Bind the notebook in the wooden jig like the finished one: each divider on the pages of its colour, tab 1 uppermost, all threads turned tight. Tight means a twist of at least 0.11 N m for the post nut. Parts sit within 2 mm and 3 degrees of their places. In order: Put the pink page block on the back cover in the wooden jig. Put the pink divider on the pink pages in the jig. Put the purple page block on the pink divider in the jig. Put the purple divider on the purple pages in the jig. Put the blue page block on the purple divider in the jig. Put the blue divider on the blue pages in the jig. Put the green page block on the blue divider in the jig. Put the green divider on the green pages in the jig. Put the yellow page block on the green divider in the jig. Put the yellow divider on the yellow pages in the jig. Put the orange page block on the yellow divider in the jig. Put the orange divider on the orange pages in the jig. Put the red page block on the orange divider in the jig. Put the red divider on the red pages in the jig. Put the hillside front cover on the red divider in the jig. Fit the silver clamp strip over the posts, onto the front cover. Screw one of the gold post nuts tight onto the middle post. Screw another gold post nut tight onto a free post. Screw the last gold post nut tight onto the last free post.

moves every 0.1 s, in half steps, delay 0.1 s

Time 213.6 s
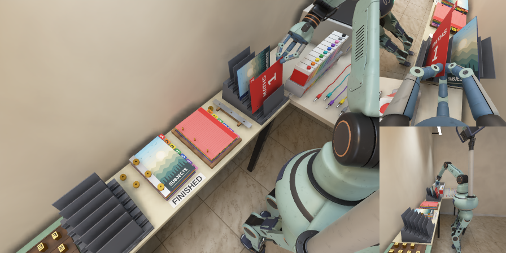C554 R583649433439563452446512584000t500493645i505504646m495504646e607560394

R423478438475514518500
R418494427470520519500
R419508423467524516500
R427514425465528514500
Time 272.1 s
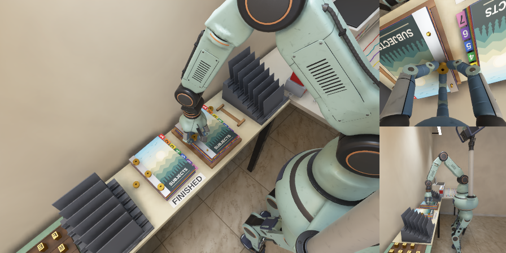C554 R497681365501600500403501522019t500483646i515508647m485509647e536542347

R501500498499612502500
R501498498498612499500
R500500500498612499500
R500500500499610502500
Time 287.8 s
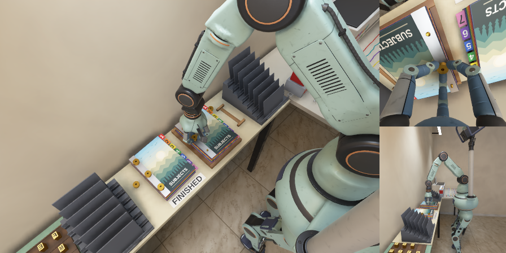C554 R497681364500600500403500524018t500483647i515508647m485509647e536542347

R502498499500612500500
R501500498500612500500
R501498498499610502500i486493493m512489493
R502498501499612502500
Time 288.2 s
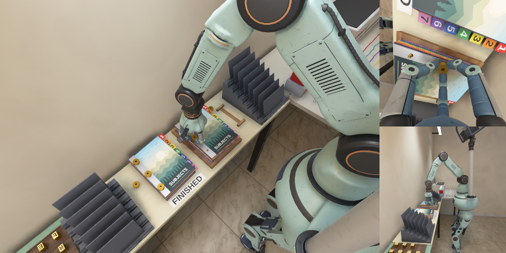C554 R497681365500600500452500588018t500483647i515508647m486509647e536542347

R500500500498612499500
R501498498498610499500
R501498498500612500500
R500500500500612500500
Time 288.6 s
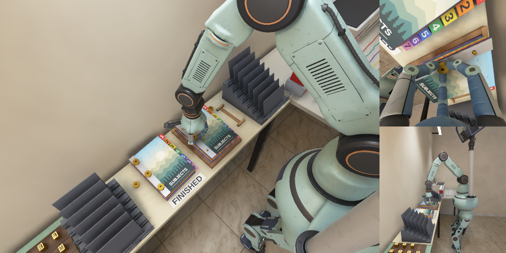C554 R497681364500600500533500594018t500483647i515508647m486509647e536542347

R500498500499612502500
R500498500499612502500
R500498500500610500500
R500498500500610500500
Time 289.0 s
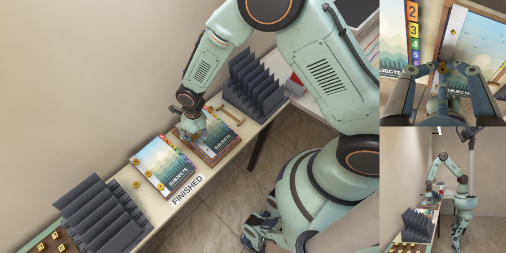C554 R497681364500600500588500548018t500483647i515508647m485508647e536542347

R500498500500588500500
R500498500500540500500
R500498500500510500500t500509496i489493494m511491493
Rt500507497i491494495m509492494
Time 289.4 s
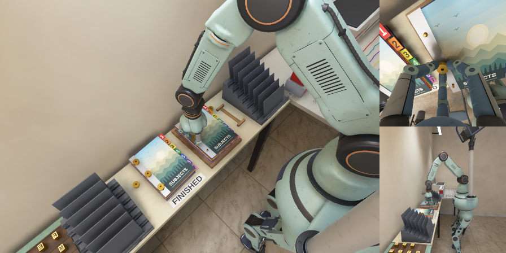C554 R497681364500600500598500480018t500483647i514508647m485508647e536542347

hold
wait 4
R500496500500454500500t500504499i495497498m505496498
R500496500500408500500t500499500i499500500m501500500
R500498500500390500500t500498500i502501500m498501500
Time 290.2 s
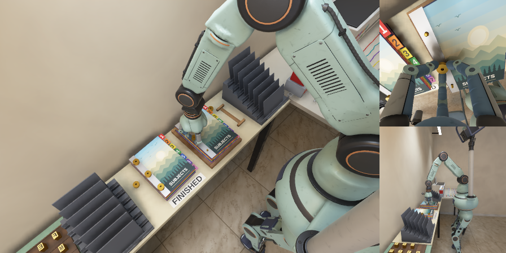C554 R497681364500600500600500493019t500482647i514508647m484508647e536542347

R500498500500390500500t500496499i504501499m497502499
R500500500502388501500i504500499m496503499
R500500500502390501500t500498500i503501500
R501500498501390498500i502501500
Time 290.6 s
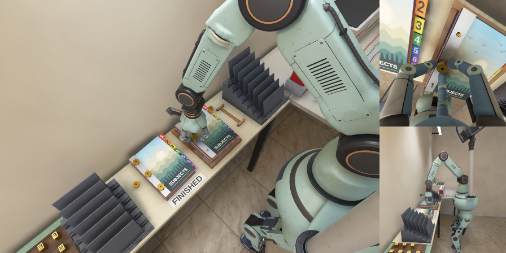C554 R497681365500600500572500569026t500478647i518510647m482510647e536542347

R500500500501390498500m500501500
R500500500500388500500
R500500500500388500500t500501500m501500500
R500500500500390500500
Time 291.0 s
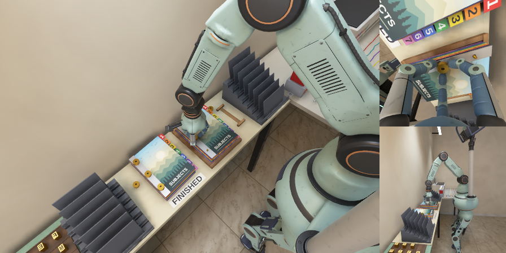C554 R497681364500600500508500600029t500477647i519511647m480511647e536542347

R500500500500390500500
R500500500501388498500
R500500500502390499500
R500500500500390500500
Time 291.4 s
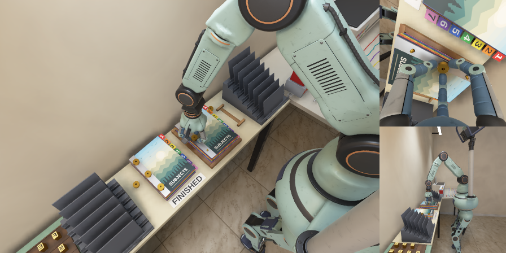C554 R497681364500600500431500573028t500478647i519511647m481511647e536542347

R500500500500390500500
R500500500500390500500
R500500500502388499500
R500500500502390499500
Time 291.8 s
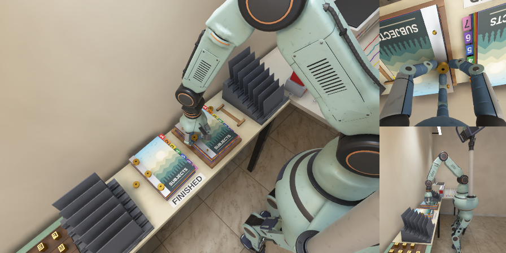C554 R497681364500600500401500487028t500478647i519511647m481511647e536542347

R500500500500390500500
R500500500500388500500
R500500500500390500500
R500500500500388500500
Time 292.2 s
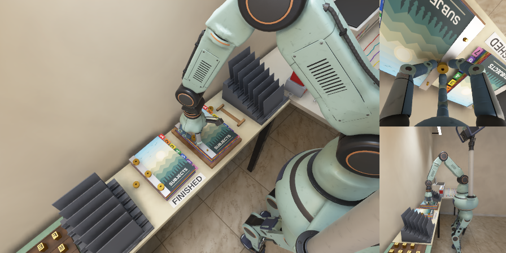C554 R497681364500600500443500418028t500478647i519511647m481511647e536542347

R500500500502390501500
R500500500502388501500
R500500500502388499500
R500500500502390499500
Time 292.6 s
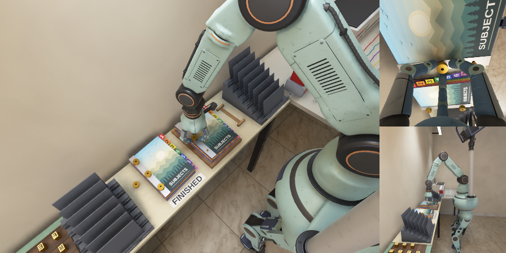C554 R497681364500600500512500401028t500478647i519511647m481511647e536542347

R500500500500398500500
R500500500500434500500
R500500500500476500500
hold
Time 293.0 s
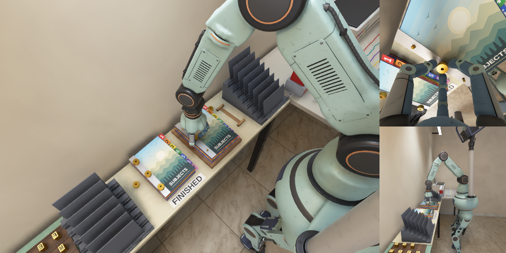C554 R497681364500600500579500439028t500478647i519511647m481511647e536542347

hold
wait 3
R500502500
hold
hold
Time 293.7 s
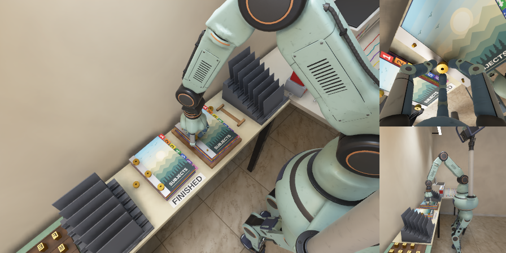C554 R497681364500600500581500441028t500478647i519511647m481511647e536542347

hold
Rt500506500i496498500m504498500
hold
Rt500506500i495498500m504497500
Rt500500499i495498500m504497500
